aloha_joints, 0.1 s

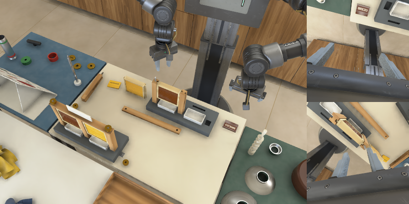R joints 110 24 -114 126 -67 6 -41, 426 -173 330, 0 0 -100, 75 -66 0, 44. L joints 103 21 -116 100 -77 32 -23, 436 198 312, -42 5 -91, -12 -99 0, 110. Torso joints 906. Base. Camera 1203 95 1210, -54 -22 -82, -36 93 -1
[1.802, 0.373, -2.022, 1.747, -1.340, 0.556, -0.399, 1.00, 1.927, 0.425, -1.998, 2.191, -1.163, 0.109, -0.707, 0.40, 0.906, 0.000, 0.000, 0.000]

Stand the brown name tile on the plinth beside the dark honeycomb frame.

[1.809, 0.350, -2.104, 1.742, -1.251, 0.556, -0.384, 0.82, 1.927, 0.426, -1.998, 2.191, -1.163, 0.110, -0.708, 0.40, 0.905, 0.000, 0.000, 0.000]
